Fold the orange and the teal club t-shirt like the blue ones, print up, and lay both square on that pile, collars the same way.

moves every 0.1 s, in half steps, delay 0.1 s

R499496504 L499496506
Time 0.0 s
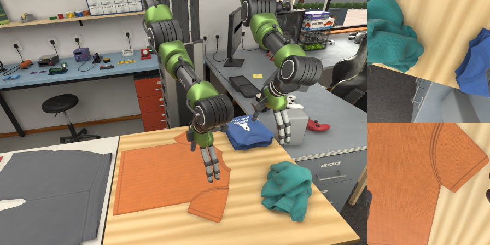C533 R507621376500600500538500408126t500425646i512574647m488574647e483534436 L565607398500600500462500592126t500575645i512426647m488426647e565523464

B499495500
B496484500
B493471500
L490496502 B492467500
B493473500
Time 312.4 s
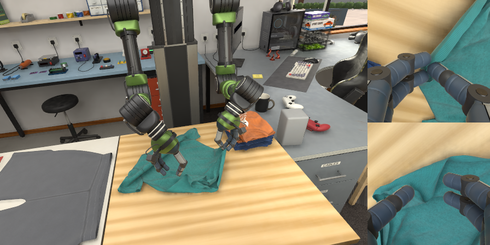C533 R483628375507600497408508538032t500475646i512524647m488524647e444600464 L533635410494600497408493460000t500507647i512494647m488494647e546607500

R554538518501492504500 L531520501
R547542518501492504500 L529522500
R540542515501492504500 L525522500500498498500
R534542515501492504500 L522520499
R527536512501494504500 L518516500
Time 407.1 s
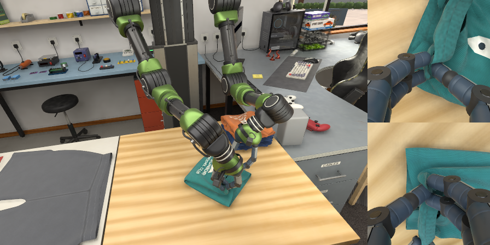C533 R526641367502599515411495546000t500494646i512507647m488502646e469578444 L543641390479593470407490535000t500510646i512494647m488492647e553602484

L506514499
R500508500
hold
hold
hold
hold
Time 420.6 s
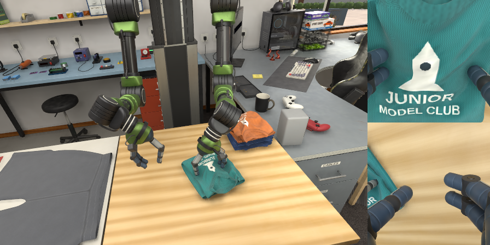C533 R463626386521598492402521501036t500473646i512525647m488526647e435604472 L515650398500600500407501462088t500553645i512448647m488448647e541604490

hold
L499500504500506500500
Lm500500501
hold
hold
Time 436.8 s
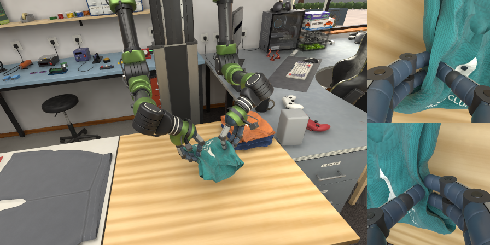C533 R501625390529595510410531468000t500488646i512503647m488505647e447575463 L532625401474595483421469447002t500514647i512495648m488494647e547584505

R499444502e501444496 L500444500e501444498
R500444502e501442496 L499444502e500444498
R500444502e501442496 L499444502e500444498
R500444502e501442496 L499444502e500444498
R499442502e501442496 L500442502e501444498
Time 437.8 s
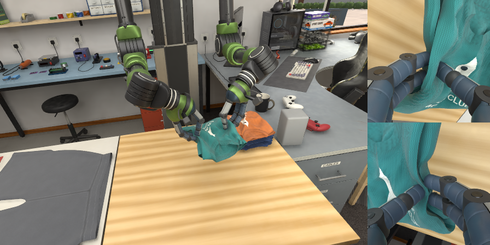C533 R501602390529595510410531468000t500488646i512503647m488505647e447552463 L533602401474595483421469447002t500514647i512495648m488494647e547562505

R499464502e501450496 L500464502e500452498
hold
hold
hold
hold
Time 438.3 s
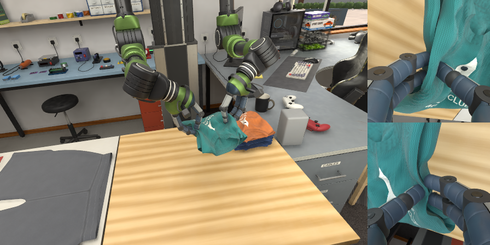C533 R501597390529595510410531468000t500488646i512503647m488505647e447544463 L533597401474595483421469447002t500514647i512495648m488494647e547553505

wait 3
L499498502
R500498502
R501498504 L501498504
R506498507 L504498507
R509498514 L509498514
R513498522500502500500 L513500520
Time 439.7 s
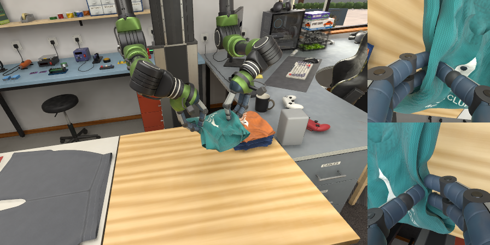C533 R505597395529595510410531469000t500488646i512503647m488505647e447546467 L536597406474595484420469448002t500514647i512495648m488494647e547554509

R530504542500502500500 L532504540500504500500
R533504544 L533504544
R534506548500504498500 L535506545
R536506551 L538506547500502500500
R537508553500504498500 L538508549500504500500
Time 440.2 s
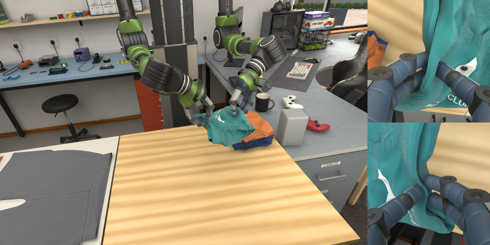C533 R511598403529595509409530470000t500488646i512503647m488505647e448549474 L543598414474595484419469450002t500514647i512495648m488494647e547555515

R537508553 L540508550
R537508555500504500500 L541510552
R537510555 L543510552500504500500
R540510556 L543510554
R540510556500502500500 L543510552500504500500
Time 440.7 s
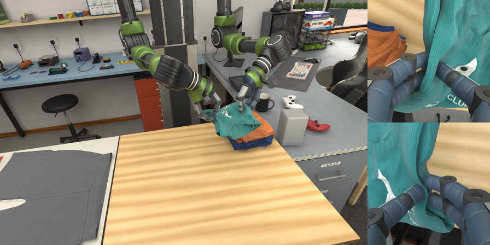C533 R519600414529595509409531473000t500488646i512503647m488505647e448551482 L552600424473595484418469451002t500514647i512495648m488494647e546555520

R540512556500504500500 L543512552
R540512556 L541514554501504498500
R540514558501504498500 L541514554
R540514556 L543514552500504498500
R540516556500504498500 L543514552500504500500
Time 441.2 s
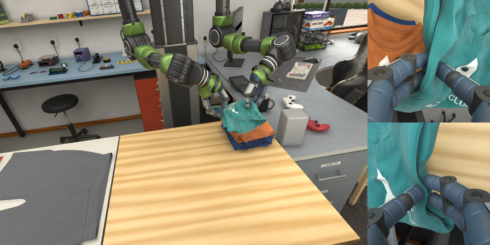C533 R528603425529595508408530474000t500488646i512503647m488505647e447553488 L561603434473595485417469453002t500514647i512495648m488494647e544555524

R539516553 L540516550
R537516553500504500500 L538516551
R535518552 L538518549502502500500
R534518550 L538518547
R533518546500502498500 L535518543500504500500
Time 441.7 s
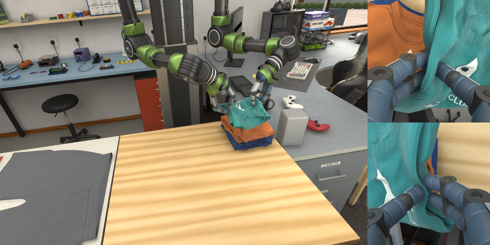C533 R536607436530595508408531477000t500488646i512503647m488505647e447554493 L569607444472595485416469455002t500514647i512495648m488494647e542555525

R531516544 L532516542
R528516543500502500500 L531516538
R526516539500502500500 L529514536501502498500
R523514536 L526514533501502498500
R520514532500502500500 L523512530
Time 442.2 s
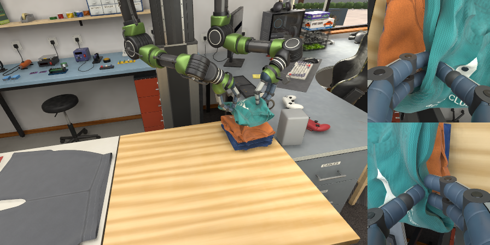C533 R542610444530595507407531478000t500488646i512503647m488505647e447554495 L576610452472595486416469456002t500514647i512495648m488494647e542555525

R519510528 L518512527500502500500
R516510525500502500500 L516510523
R513506520 L513508520500502500500
R507504513
hold
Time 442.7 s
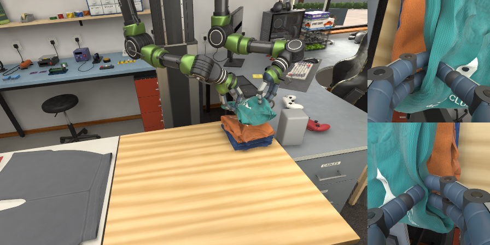C533 R547613450530595507407530479000t500488646i512503647m488505647e447554496 L581613458472595486415469457002t500514647i512495648m488494647e542555524

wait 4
R497498503
L497498503
hold
R496498501
hold
hold
hold
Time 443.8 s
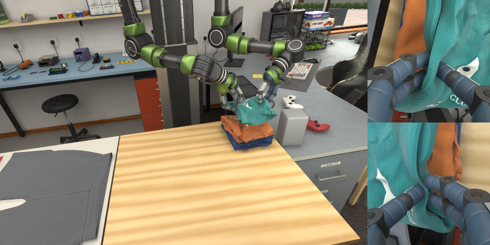C533 R547613450530595507407531479000t500488646i512503647m488505647e447554497 L581613458472595486415469458002t500514647i512495648m488494647e542555524

hold
R499502502 L498502500
R499506502500500498500 L498506500498500500500
R497512503501500496500 L498512500499500502500
R496518501 L499516502
R496522501501502496500 L499522502497500505500
R498524499501502496500 L499524502497500505500
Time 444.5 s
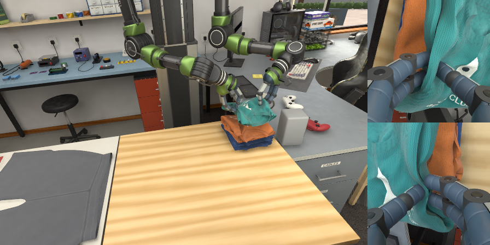C533 R547615451531595507408532479000t500488646i512503647m488505647e447554497 L581615458471595486415468458002t500514647i512495648m488494647e543555524

R498526500501500494500 L500528500497500505500
R496530501501500494500 L500528500497500505500
R496532501501500494500 L500530500497500505500
R496532501501500494500 L499530502497500505500
R498530500501500494500 L499532502497500505500
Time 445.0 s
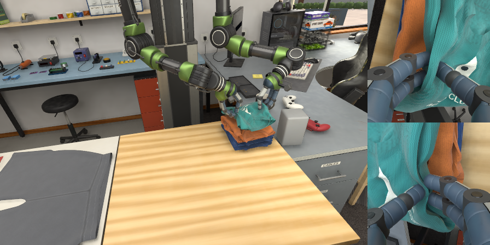C533 R547621450535594508409535480000t500488646i512503647m488505647e447554496 L581621458468593484416464458002t500514647i512495648m488494647e545555522

R498530500501500494500 L499532502497500505500
R498530500501500494500 L500530502497500505500
R496528501501500494500 L500526500497500505500
R496526501501500494500 L500524500
R496522501 L498522500499500504500
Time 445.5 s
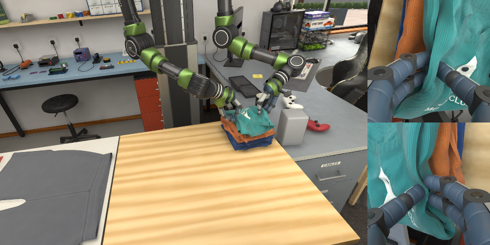C533 R547627450539592508410539480000t500488646i512503647m488505647e448554495 L581627458464592482418460459002t500514647i512495648m488494647e548555521

R498518500501500496500 L499518502499500502500
R498514500 L499514502499500502500
hold
hold
hold
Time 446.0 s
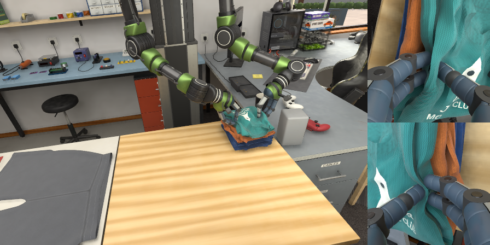C533 R547631450541591509411542480000t500488646i512503647m488505647e449553494 L581631458462591481419458460002t500514647i512495648m488494647e550555519

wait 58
R498498500500500498500m500488494
R496498501t500512494i500492495m500493496 L500498502499500502500t500485493i500510495m500508496
R494498501t500499498i500507499m500507499 Lt500499497i500495498m500494499
R494498501501500498500t500486500i500521500m500519500 L503498503499500502500t500512499i500482499m500481500
R494498499501500496500t500483500i500523499m500521500 L503498503499500502500t500516499i500478499m500479499
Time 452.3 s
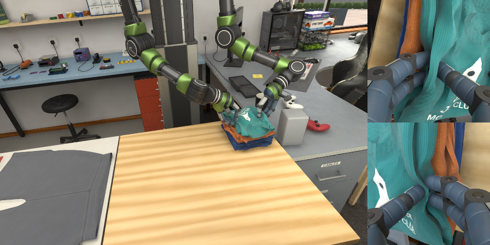C533 R546631450541591509412542480001t500488645i512505647m488506647e448554494 L582631458462590481419457460003t500514646i512494647m488492647e550555519

R494496499t500484500i500520499m500518500 L503496503499500502500t500516500i500479500m500482500
R492496500501500496500t500493500i500510500 L502496501499500502500t500507500i500489500m500491500
Rm500504500 L502496501499500502500i500496500m500497500
R492498502501500496500 L504496501499500502500
R494496499i500499500 L505496503499500504500i500501500
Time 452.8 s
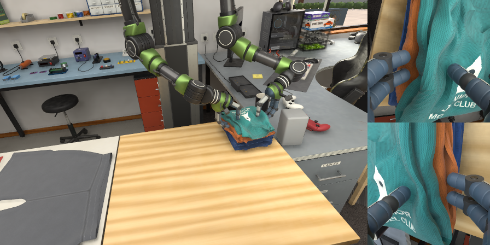C533 R545631450544589510413545481041t500471645i512529647m488528646e448554495 L583631458460590480420455460041t500530645i512471647m488472647e552555518

R492496500499500496500i500499500
R494496499499500496500 L503496503499500502500
R492498502 L503496503497500503500
R494498501501500496500
R494498501 L502498501499500502500
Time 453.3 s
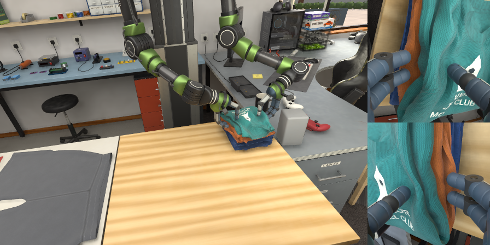C533 R544631449546588510414547481040t500471645i512528647m488528647e447554495 L584631458458588479421453460040t500529645i512472647m488472646e553555518

R494498501 L500498502
R494498501
hold
hold
hold
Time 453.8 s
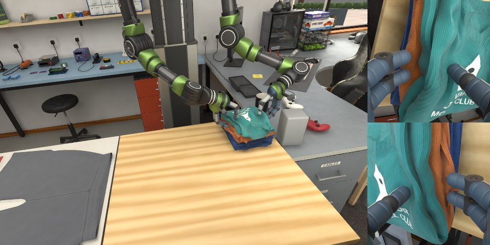C533 R544630449547588510414548481040t500471645i512528647m488528647e446554495 L584630458457588479422452461040t500529645i512472647m488472646e554555517

R498494500 L499494502
R498490500 L499492502
R498486500 L498486500501498498500
R497482503 L498482500501496496500
R497478503 L498476500503496493500
R497474503 L497474503503494493500
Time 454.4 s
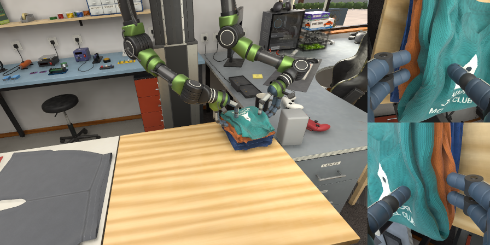C533 R544628449547588510414548481040t500471645i512528647m488528647e446554496 L584628458458588479421453459040t500529645i512472647m488472646e553555518

R496472501 L499470502504494493500
R492470500 L499468502504492491500
R485468497 L500464500506490490500
R479468497 L502462500506488488500
R468468495 L504460499507486488500
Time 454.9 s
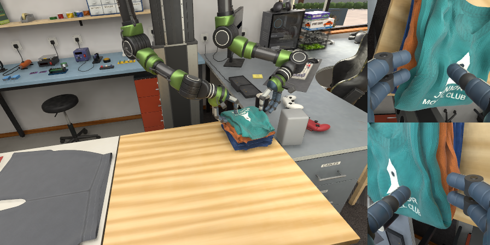C533 R542623449547588510414548481040t500471645i512528647m488528647e444554498 L585622458465591480421460454040t500529645i512472647m488472646e548555521

R461468493 L506460501507484488500
R457472492 L506462501507484488500
R457474490 L506464499507486488500
R461478493 L506470499506488490500
R468482493 L504476499506490492500
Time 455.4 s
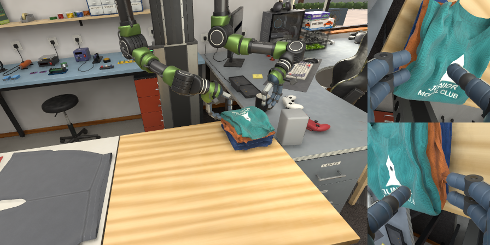C533 R535617447547588510414548481040t500471645i512528647m488528647e439555501 L586615458475595482423469444040t500529645i512472647m488472646e542555524

R479488497 L502484501
hold
L500496502500498498500
hold
hold
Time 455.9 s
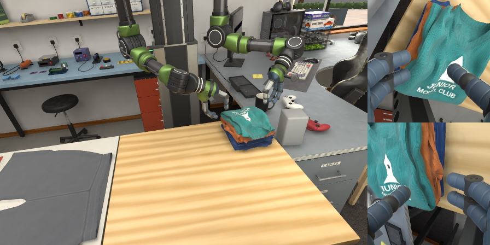C533 R531615446547588510414548481040t500471645i512528647m488528647e438555503 L587612458478596483425472440040t500529645i512472647m488472646e541555525

hold
R508500500501500498500t500508500i500491500m500492500 L494500499t500492500i500509500m500508500
R518500498501500496500t500512500i500488500m500488500 L489500496499502502500t500488500i500512500m500512500
R530500495502500491500t500512500i500488500m500488500 L485502495t500488500i500511500m500512500
R536500494502500489500t500504499i500496499m500497499 L482504492497502503500t500497499i500503499m500502499
R544502494502500489500t500503500i500497500m500497500 L478506493497500503500t500493497i500506498m500506498
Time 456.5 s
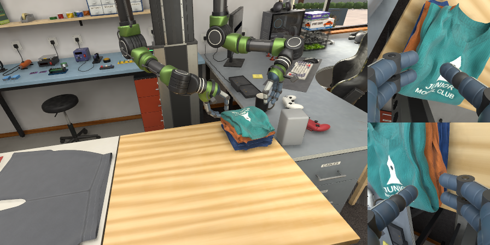C533 R534615446549587511415550481021t500481646i512518647m488519647e439555502 L586613457478596483425472441021t500519645i512482647m488481647e541555525

R548504495501500487500t500504499i500496499m500497499 L475508491497500505500t500498500i500502500m500501500
R550506495501500487500t500510497i500492498m500492498 L475510491495500505500t500493498i500506499m500506499
R550508493503500487500t500501500i500498500m500499500 L475514489495500505500t500490497i500508498m500508498
R548510493503500487500t500498501i500502501 L477518491495502505500t500501501i500499501m500500501
R544512494504500489500 L477520491495502505500
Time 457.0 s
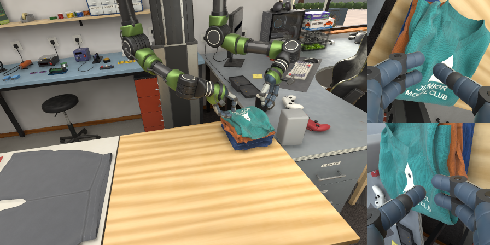C533 R544616444556582512420557482007t500489644i512511645m488513645e444554496 L582615455475595480425468441006t500511643i512488645m488487645e539555526

R536514494502500489500m500501501 L482522492496502507500
R528516496i500501500 L484524493496500507500
R520520497501500494500 L489528496495500505500
R514522499t500499500 L493530497495502505500
R508528500 L494534499495502505500
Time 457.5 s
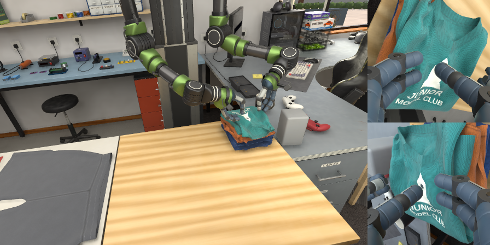C533 R552619443561578514424562483014t500485645i512515647m488515647e450553490 L578620453470593478426463443013t500515645i512485647m488485647e540555526

R506532499500500498500 L496534499495502505500
R504538499500500498500 L496538501
R502540500 L498538500497502503500
R502538500 L498536500497502503500
R500536500 L498532500497502505500
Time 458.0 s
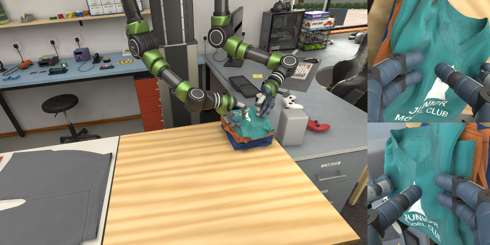C533 R553626442562577514425564483014t500484645i512515647m488515647e454551486 L578627453467591475427459445013t500515645i512485647m488485647e543555524

R500530500 L496528501
R499524502 L498522500499500502500
R499514502 L499514502
hold
hold
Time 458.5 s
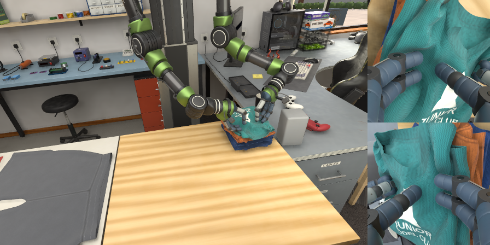C533 R554632442562577514425564483014t500484645i512515647m488514647e458549482 L577633452465590474428456446013t500515645i512485647m488485647e546555522

Rm500501500
hold
hold
hold
Rm500502500
hold
Ri500501500
Rm500502501
hold
Ri500502501
hold
hold
hold
hold
Rm500501501
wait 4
R496498501 L498498500
L498496500
R494496499 L498492500
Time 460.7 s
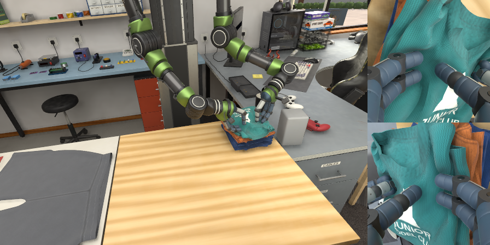C533 R554633442562577514425564483015t500484645i512515647m488515647e458549482 L577633453465590474428456446013t500515645i512485647m488485647e546555522

R494494499 L499488502
R492492500i500501500 L499484502
R490488500500500498500i500501500m500501500 L500482502
R488484501i500500499 L500478502
R485478499i500499500 L502476501
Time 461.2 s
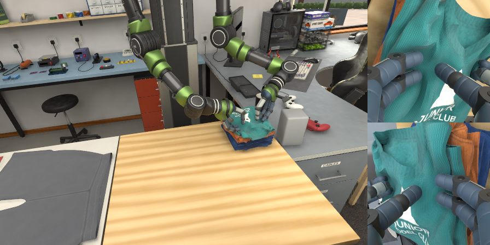C533 R552632442562577514425564483015t500484645i512516647m488515647e457550483 L578631453465590474428456446013t500515645i512485647m488485647e545555523

R484474500500500500500 L502470501
R483470498 L502466501501500498500
R481462496500500502500m500499500 L505460503503498495500
R479456497499500504500 L507458503506498490500
R474452496499500506500 L509456502508496490500
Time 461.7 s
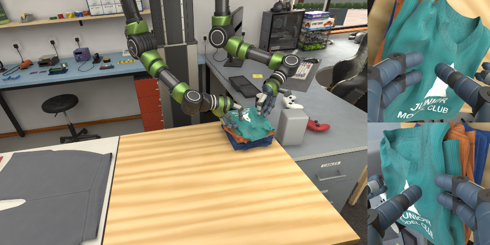C533 R549626441562577514425564483015t500484645i512515647m488515647e452552487 L579624453466591475427458446013t500515645i512485647m488485647e543555524

R471456499498500509500 L509458502507496488500
R465460498498500509500 L511458502508496490500
R460464497498500509500 L511462504508496490500
R456468496498500509500 L513464503508496490500
R454472496498500509500 L513466505508496490500
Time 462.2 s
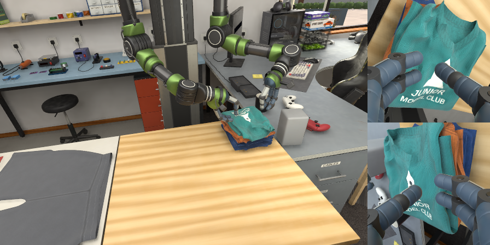C533 R543618440557581513421559482014t500484645i512515647m488515647e446554493 L581616453474594480426467441013t500515645i512485647m488485647e541555526

R454476498498500509500 L515470503506496490500
R456478498498500509500 L513474503506496492500
R463482498 L511478504506496492500
R469486499499500506500 L509482504
R479492499 L505488503503498495500
